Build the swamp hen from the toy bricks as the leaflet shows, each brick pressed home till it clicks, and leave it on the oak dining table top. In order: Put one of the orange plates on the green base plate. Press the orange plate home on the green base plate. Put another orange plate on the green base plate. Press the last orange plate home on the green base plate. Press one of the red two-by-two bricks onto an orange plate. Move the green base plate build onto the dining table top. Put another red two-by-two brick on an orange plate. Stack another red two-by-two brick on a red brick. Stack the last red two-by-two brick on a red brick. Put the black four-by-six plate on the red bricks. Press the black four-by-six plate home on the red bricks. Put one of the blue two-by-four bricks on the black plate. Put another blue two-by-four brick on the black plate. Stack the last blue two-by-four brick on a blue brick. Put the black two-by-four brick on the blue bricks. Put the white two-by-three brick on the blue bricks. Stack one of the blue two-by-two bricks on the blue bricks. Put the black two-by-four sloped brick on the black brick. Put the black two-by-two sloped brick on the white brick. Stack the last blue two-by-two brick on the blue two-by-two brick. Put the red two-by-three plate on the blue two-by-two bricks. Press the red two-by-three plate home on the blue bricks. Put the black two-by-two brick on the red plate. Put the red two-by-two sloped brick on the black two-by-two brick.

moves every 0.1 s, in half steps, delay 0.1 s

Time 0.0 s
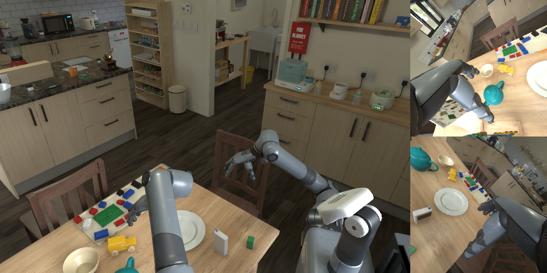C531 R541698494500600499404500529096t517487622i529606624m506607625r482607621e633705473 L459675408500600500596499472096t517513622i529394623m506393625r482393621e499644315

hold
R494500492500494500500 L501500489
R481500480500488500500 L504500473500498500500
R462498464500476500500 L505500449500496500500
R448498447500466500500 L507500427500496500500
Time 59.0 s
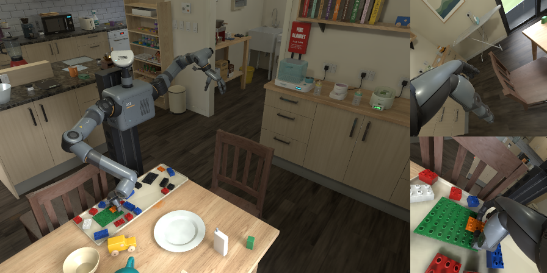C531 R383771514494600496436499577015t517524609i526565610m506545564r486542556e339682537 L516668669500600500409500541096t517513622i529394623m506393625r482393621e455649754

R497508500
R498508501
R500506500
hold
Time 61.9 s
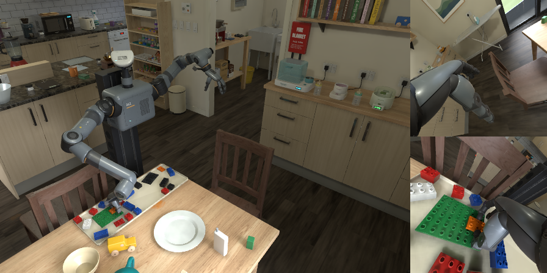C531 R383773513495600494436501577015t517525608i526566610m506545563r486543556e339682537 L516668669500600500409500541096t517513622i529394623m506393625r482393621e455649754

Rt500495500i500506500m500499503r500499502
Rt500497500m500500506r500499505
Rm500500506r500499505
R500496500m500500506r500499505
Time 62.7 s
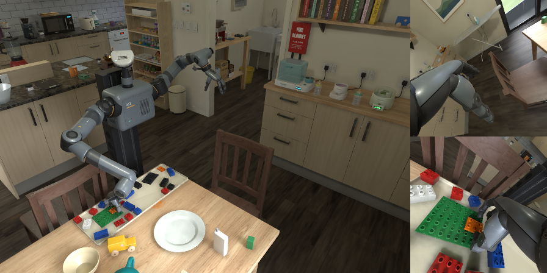C531 R383771513495600495436501576022t517520608i526572609m506544573r487541565e338681538 L516668669500600500409500541096t517513622i529394623m506393625r482393621e455649754

R502498499503506497500i499494500m500500501
R502500499503506497500t500502500i499494500
R499502498502506499500i499494500
R500502500503506497500t500502500i499494500
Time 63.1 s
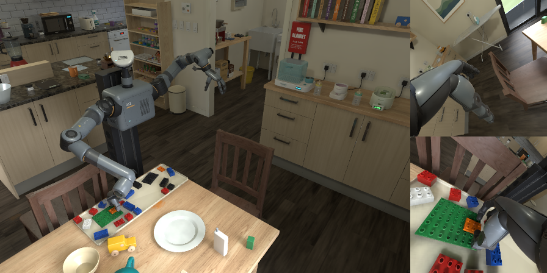C531 R383769513496600496439501579013t517525608i526564610m506544575r487540566e338681538 L516668669500600500409500541096t517513622i529394623m506393625r482393621e455649754

R500500500503506497500t500503500i499494500
R502500499503506497500t500504500i500494500
Rt500504500i500494499
R500500500502504496500t500504499i500494499
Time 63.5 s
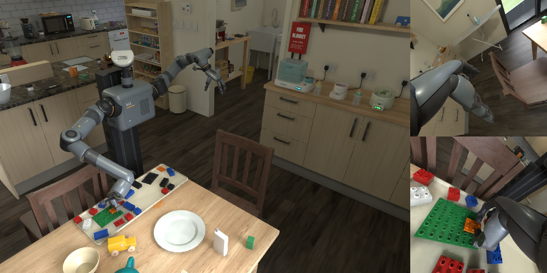C531 R383770513498600498443500582006t517528608i525557610m506544575r487540566e337681538 L516668669500600500409500541096t517513622i529394623m506393625r482393621e455649754

R500498500502506496500t500504500i500495500
R500500500502506499500t500504500i500497500
R502508499502504499500t500504500
R502518499t500505500
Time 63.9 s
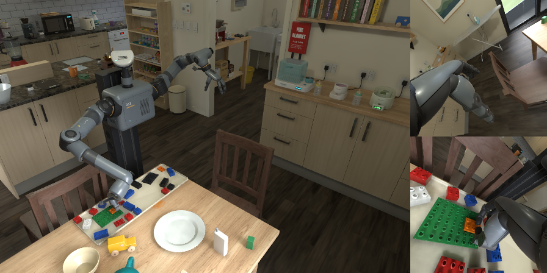C531 R384770513500600499446500584000t517533608i524551609m506544575r487540566e337681538 L516668669500600500409500541096t517513622i529394623m506393625r482393621e455649754

R500524500t500505500
R498526501t500505500
R498534501
R498540501
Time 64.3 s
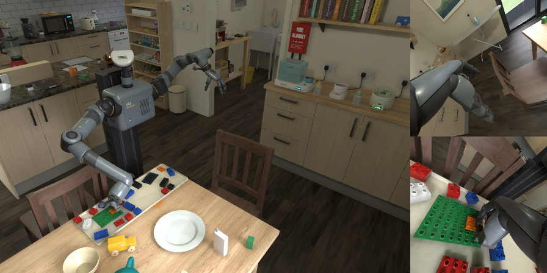C531 R384772512500600499447501585000t517538606i524550608m506544575r487540566e338682538 L516668670500600500409500541096t517513622i529394623m506393625r482393621e455649754

R498540501
R498536501
R497520503
R497502503
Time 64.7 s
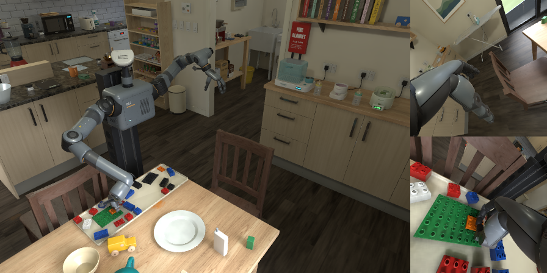C531 R384773512500600498447502585000t518539605i524550606m506544575r487540566e338683538 L516668670500600499409501541096t517513622i529394623m506393625r482393621e455649754

R497490503t500498501i500501501
R498478501t501502499i500497499m500500498r500501498e499480498
R498464501t501506497i499493496m500500497r500500497e494476499
R500456503t501507497r500500497e490480500
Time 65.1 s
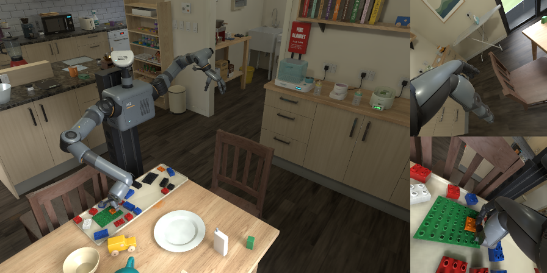C531 R384770512500600500447500585000t517538607i524551608m506544575r487540566e337681538 L516668669500600500409500541096t517513622i529394623m506393625r482393621e455649754

R498462501m500500497r500500497e488482502
R499470498t501506498i499494497m500500497r500500497e497484500
R500484500m500500497r500500497
R500496500t502507497m500500497r500500497
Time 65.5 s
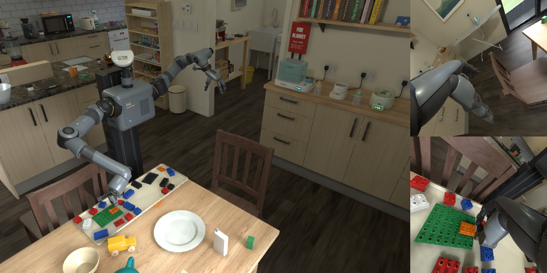C531 R384762512500600500447500585000t517540606i524549608m506544571r487540562e335676538 L516668669500600500409500541096t517513622i529394623m506393625r482393621e455649754

Rt502505498i500496497m500500497r500500497
Rt501501500i500500499m500500497
R503500503500498500500m500500497r500501499
R508500516500490500500m500500499r500501501
